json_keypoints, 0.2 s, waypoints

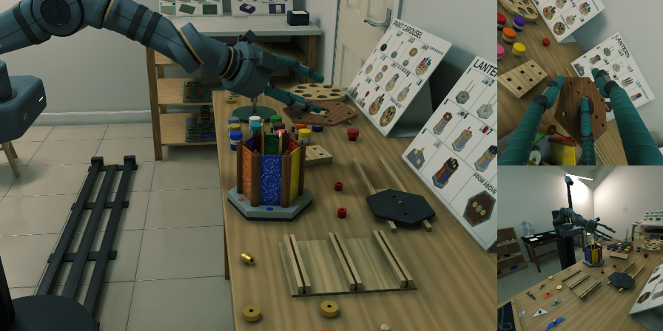R 801 -135 1032, 86 29 -42, 40 15 91, 64. Base. Camera 561 -1157 1360, 9 90 -43, 99 -10 0
{"arm": {"points": [698.2, -169.8, 1082.2, 784.6, -141.2, 993.4, 818.0, -128.9, 1069.7]}, "base": [0.0, 0.0, 0.000]}

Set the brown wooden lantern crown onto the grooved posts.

{"arm": {"points": [655.7, -199.8, 1099.0, 739.3, -161.5, 1013.0, 768.9, -147.2, 1082.0]}, "base": [0.0, -0.3, 0.000]}
